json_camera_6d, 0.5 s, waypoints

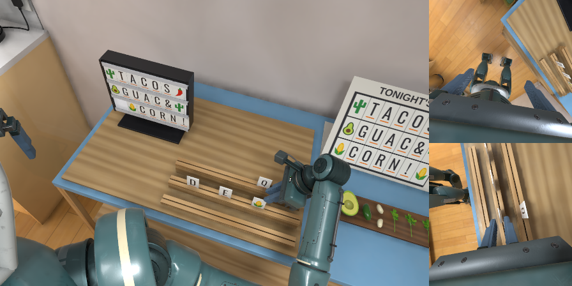R 152 144 784, -49 40 77, 30 -75 59, 16. L -398 28 515, -6 60 80, 95 -21 23, 110. Base. Camera 832, 7 -60 -80
{"right": {"position": [0.152, 0.144, 0.784], "rotation": [-0.817, -0.522, -0.245, 0.305, -0.752, 0.585], "gripper": 0.016}, "left": {"position": [-0.398, 0.028, 0.515], "rotation": [-0.303, -0.772, 0.559, 0.951, -0.205, 0.231], "gripper": 0.110}, "base": [0.000, 0.000, 0.000]}

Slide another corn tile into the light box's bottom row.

{"right": {"position": [0.151, 0.163, 0.807], "rotation": [-0.818, -0.521, -0.243, 0.303, -0.750, 0.588], "gripper": 0.016}, "left": {"position": [-0.398, 0.028, 0.515], "rotation": [-0.303, -0.772, 0.559, 0.951, -0.205, 0.231], "gripper": 0.110}, "base": [0.000, 0.000, 0.000]}
